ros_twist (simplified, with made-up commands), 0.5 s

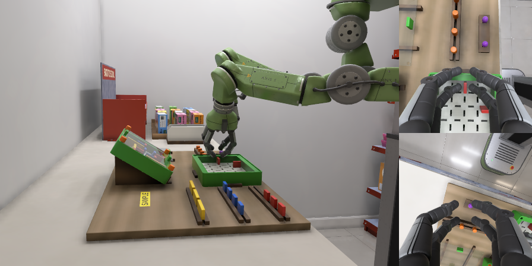R 460 -335 114, 0 0 -100, -34 94 0, 23, tips 18 -20 147, 18 19 146, -18 19 147, -18 -19 147. L 527 -150 70, 0 -42 -91, -100 0 0, 13, tips 18 15 147, 18 -14 147, -18 -15 147, -18 15 147. Base. Camera 749 858 277, -16 -98 -15, -99 16 2

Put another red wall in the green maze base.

right_twist: {linear: {x: 0.000, y: 0.000, z: 0.000}, angular: {x: 0.00, y: 0.00, z: 0.00}}
right_gripper: {position: 0.023}
right_thumb: {thumb_x: 0.000, thumb_y: 0.000, thumb_z: 0.000}
right_index: {index_x: 0.000, index_y: 0.000, index_z: 0.000}
right_middle: {middle_x: 0.000, middle_y: 0.000, middle_z: 0.000}
right_ring: {ring_x: 0.000, ring_y: 0.000, ring_z: 0.000}
left_twist: {linear: {x: -0.008, y: 0.061, z: 0.022}, angular: {x: 0.00, y: 0.00, z: 0.00}}
left_gripper: {position: 0.015}
left_thumb: {thumb_x: 0.000, thumb_y: 0.000, thumb_z: 0.000}
left_index: {index_x: 0.000, index_y: 0.000, index_z: 0.000}
left_middle: {middle_x: 0.000, middle_y: 0.000, middle_z: 0.000}
left_ring: {ring_x: 0.000, ring_y: 0.000, ring_z: 0.000}
cmd_vel: {linear: {x: 0.000, y: 0.000}, angular: {z: 0.000}}
